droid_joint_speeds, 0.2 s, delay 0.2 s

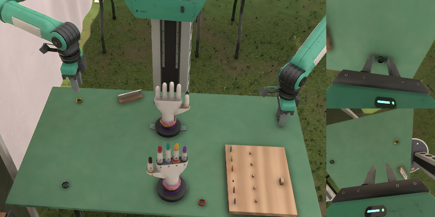R joints 70 62 -81 128 -102 89 -29, 434 -259 178, -1 1 -100, -100 -8 1, 31. L joints 72 89 -115 120 -116 54 -46, 329 479 18, 0 1 -100, -100 -7 0, 40. Torso joints 667. Base. Camera 1388 207 1094, -69 -12 -71, -16 99 -1

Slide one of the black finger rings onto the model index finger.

[0.00, 0.00, 0.00, 0.00, 0.00, 0.00, 0.00, 0.72, 0.03, 0.03, 0.04, 0.05, 0.03, 0.07, -0.01, 0.84, 0.000, 0.000, 0.000, 0.00]
